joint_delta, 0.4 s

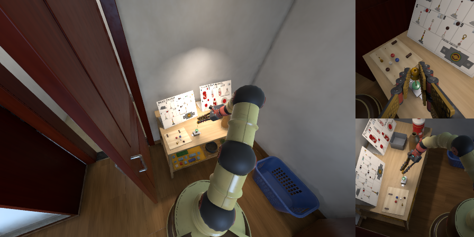R joints 47 36 20 86 56 58 47, 596 -327 216, 49 51 -71, 72 -70 0, 18. Torso joints 250. Camera 50 151 1002, 61 -29 -74, -43 -90 0

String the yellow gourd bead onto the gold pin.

R500513505493506494489482
